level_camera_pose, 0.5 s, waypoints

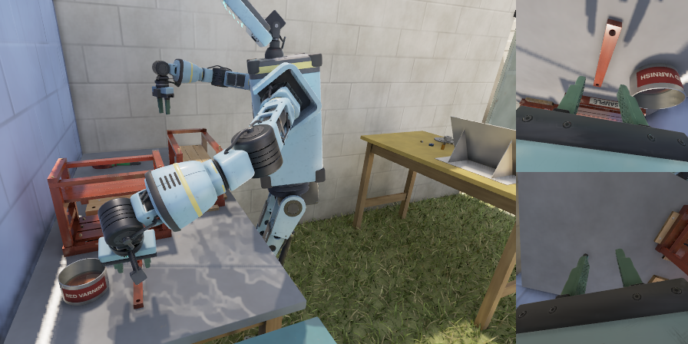R -465 301 1533, 0 100 -1, 81 -1 -58, 42. L -283 491 592, -16 87 47, -94 1 -34, 50. Base. Camera 1402, 1 37 93, 100 -4 0
R384575633500600499581499442042 L429623398484587547406501466050 B500500500

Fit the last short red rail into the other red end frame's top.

L429641399483587547406501465050
